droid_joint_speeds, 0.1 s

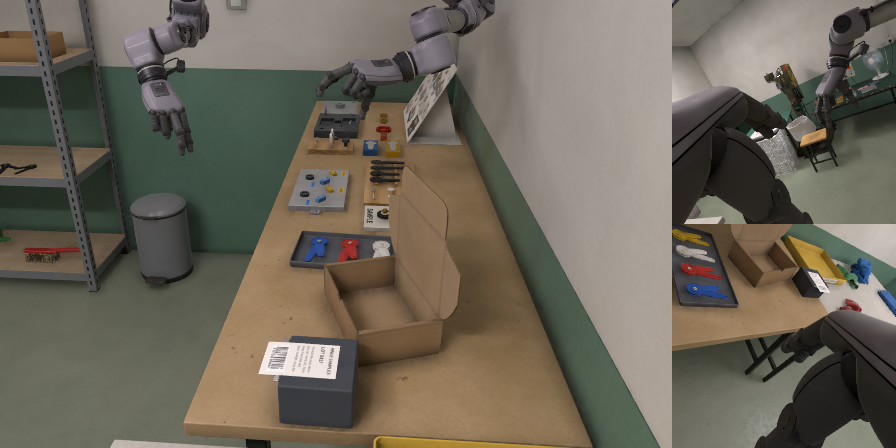R joints -41 10 137 27 -63 -33, 230 -231 1051, 0 0 -100, 80 60 0, 96, tips 15 -12 123, 26 105 124, 5 106 125, -11 40 66, -27 38 60. L joints -34 44 135 99 -51 -60, 240 151 1150, 0 -58 -82, -34 77 -54, 96, tips 15 12 123, 26 -105 124, 5 -106 125, -11 -40 66, -27 -38 60. Torso joints 721. Base. Camera 1474 200 1468, -89 -4 -44, -5 100 0

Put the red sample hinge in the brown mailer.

[0.02, 0.00, 0.00, 0.00, -0.01, 0.01, 0.00, 0.000, 0.000, 0.000, 0.000, 0.000, 0.000, 0.000, 0.000, 0.000, 0.000, 0.000, 0.000, 0.000, 0.000, 0.000, 0.03, -0.02, -0.01, -0.01, -0.02, 0.01, 0.00, 0.000, 0.000, 0.000, 0.000, 0.000, 0.000, 0.000, 0.000, 0.000, 0.000, 0.000, 0.000, 0.000, 0.000, 0.000, 0.000, 0.011, 0.031, 0.28]
